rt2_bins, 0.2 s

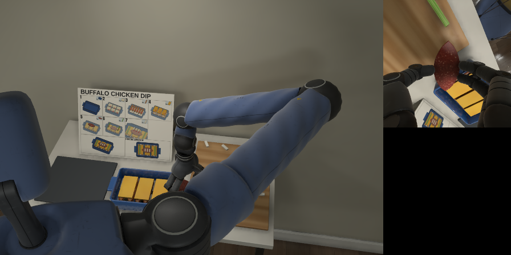R 581 -388 89, -2 2 -100, -45 89 3, 48, tips 0 -38 161, 15 33 161, -15 33 161. Camera -334 -163 1332, 69 -19 -70, -28 -96 -2

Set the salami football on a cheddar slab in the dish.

0 142 154 128 128 127 157 199 128 128 128 128 128 128 128 128 128
